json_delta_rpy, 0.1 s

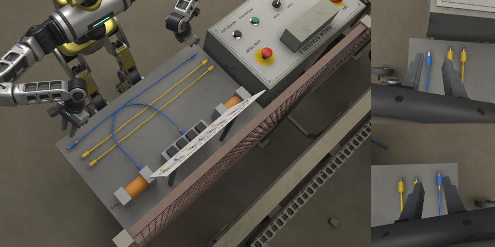R 362 -342 151, 12 -48 -87, -97 -23 -1, 30. L 339 293 151, 5 50 -86, 99 -11 0, 30. Base. Camera 916 -379 1442, -22 29 -93, 64 76 8

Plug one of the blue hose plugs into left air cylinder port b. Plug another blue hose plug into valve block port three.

{"right": {"position": {"x": 0.0, "y": -2.9, "z": -20.3}, "rotation": {"roll": 0.0, "pitch": 0.0, "yaw": -2.3}}, "left": {"position": {"x": 0.3, "y": 1.8, "z": -20.1}, "rotation": {"roll": 0.0, "pitch": 0.1, "yaw": 2.3}}}
